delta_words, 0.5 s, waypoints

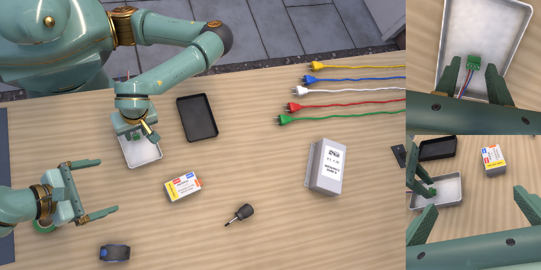R -104 729 148, 76 54 36, 43 0 -90, 109. L -45 822 321, 2 100 -4, -91 0 -42, 36. Camera 857, 17 92 37, 98 -18 0

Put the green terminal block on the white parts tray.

R right 0 L left 2 up 79 away 3 tipnear 8 tipright 4 open 68
